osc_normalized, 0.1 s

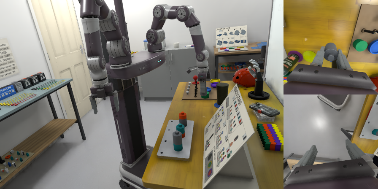R 174 -444 982, 0 -1 -100, 78 62 -1, 94. L 393 191 870, 1 1 -100, -23 97 1, 40. Base. Camera 850 -964 1364, -61 70 -37, 79 60 -13

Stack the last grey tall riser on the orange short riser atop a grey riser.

[0.000, 0.000, 0.000, 0.000, 0.000, 0.000, -1.00, 0.002, -0.150, 0.022, 0.002, -0.001, 0.028, 0.35, 0.000, 0.000, 0.000]
